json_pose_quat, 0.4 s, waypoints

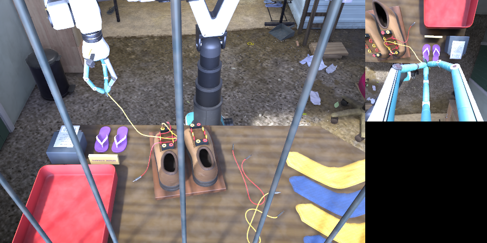R 412 -464 1110, 0 0 -100, -61 -79 0, 1, tips 0 -5 199, 8 5 199, -6 3 199. Base. Camera 1298 -305 1835, -69 8 -72, 14 99 -2
{"arm": {"position": [0.412, -0.464, 1.110], "rotation": [0.000, 0.947, -0.320, -0.002], "gripper": 0.001, "thumb": [0.000, -0.005, 0.199], "index": [0.008, 0.005, 0.199], "middle": [-0.006, 0.003, 0.199]}, "base": [0.000, 0.000, 0.000]}

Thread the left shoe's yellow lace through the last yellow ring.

{"arm": {"position": [0.412, -0.465, 1.110], "rotation": [0.002, 0.950, -0.312, -0.002], "gripper": 0.000, "thumb": [0.000, 0.000, 0.197], "index": [0.001, 0.000, 0.196], "middle": [0.000, 0.000, 0.196]}}
